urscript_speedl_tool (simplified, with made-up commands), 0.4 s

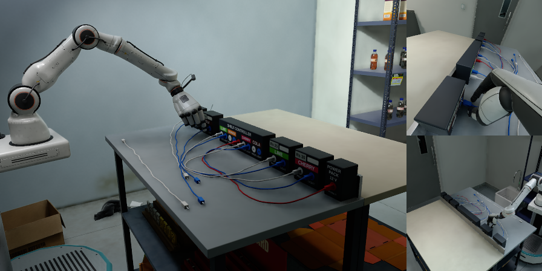R -22 444 1661, 34 92 18, 36 4 -93, 4, tips 19 50 176, 22 86 179, 9 64 89, -15 61 80, -32 59 72. Base. Camera 492, -1 28 96, 100 4 0

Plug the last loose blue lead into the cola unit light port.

speedl(in_tool([-0.021, 0.002, 0.017, 0.01, 0.00, -0.02]), a=5)
rq_move(247)
set_thumb([0.005, -0.002, 0.000])
set_index([0.001, -0.002, -0.003])
set_middle([-0.002, -0.005, 0.029])
set_ring([0.001, -0.006, 0.016])
set_little([0.002, -0.008, 0.022])
set_base([0.000, 0.000, 0.000])
